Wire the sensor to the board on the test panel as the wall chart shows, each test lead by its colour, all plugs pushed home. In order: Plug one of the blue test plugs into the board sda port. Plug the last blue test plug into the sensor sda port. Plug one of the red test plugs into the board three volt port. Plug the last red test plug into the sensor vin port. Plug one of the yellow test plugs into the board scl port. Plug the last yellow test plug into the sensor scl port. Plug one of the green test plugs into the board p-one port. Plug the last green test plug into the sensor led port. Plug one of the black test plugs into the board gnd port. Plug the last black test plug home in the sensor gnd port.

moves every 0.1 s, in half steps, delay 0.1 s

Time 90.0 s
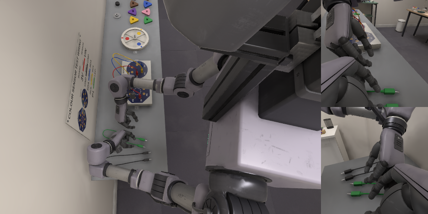C568 R478736323558579480451515414011t515528625i522565625m505544574r489540566l473538559e537683352 L477741299560579488501484401010t514471624i522436626m505457574r489460566l473462560e514683247

L511510498
L523520495502500499500
L534530491
L536532490
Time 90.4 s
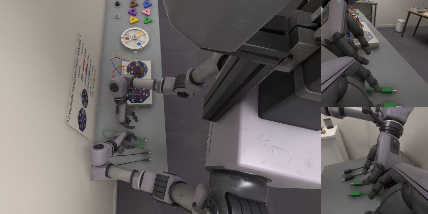C568 R478736323558579481451515414011t515528625i522565625m505544574r489540566l473538559e537683352 L480743298561579489501485401010t514471624i522436626m505457574r489460566l473462560e516683247

L525530492500498500500
L511526495
L503518498
L500512500
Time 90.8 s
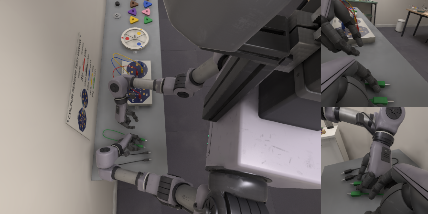C568 R478736323558579480451515414011t515528625i522565625m505544574r489540566l473538559e537683352 L484749297561579489501485401010t514471624i522436626m505457574r489460566l473462560e520685245

hold
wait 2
R500502500 Lt501497500i500503500
R500506500 Lt501496500i500505500
R500508500 Lt500496500
